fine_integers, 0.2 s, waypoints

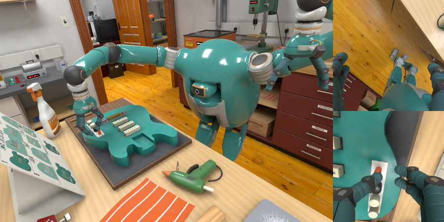R 613 -265 961, -2 -1 -100, 100 -4 -2, 19, tips 0 -19 146, 12 18 147, -12 17 147. L 287 380 1133, 0 1 -100, 50 -87 0, 126, tips 0 75 145, 12 -74 147, -12 -74 147. Base. Camera 959 437 1397, -67 -57 -48, -60 79 -11
61273,-26492,96143,-22576,-21778,269,1931,0,-1868,14566,1151,1794,14656,-1151,1750,14662,28719,37973,113321,-30303,-8082,-25,12610,0,7514,14545,1152,-7404,14655,-1152,-7405,14655,0,0,0

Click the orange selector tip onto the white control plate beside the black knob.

59569,-25902,96143,-22833,-21691,-365,2148,0,-2006,14541,1152,1851,14653,-1152,1811,14652,28746,37902,113250,-30363,-8125,-37,12610,0,7514,14545,1151,-7404,14655,-1151,-7405,14655,-1,40,3
